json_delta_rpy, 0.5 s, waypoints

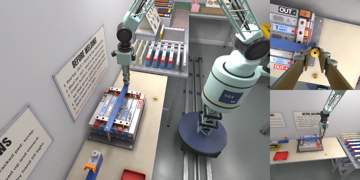R 240 -727 185, 0 0 -100, -100 -6 0, 27. Camera 1043 -472 904, -70 -17 -70, -24 97 0

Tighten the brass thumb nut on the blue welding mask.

{"arm": {"position": {"x": 0.1, "y": 0.0, "z": 0.0}, "rotation": {"roll": 0.0, "pitch": 0.0, "yaw": -43.6}, "grip": 0.00}}
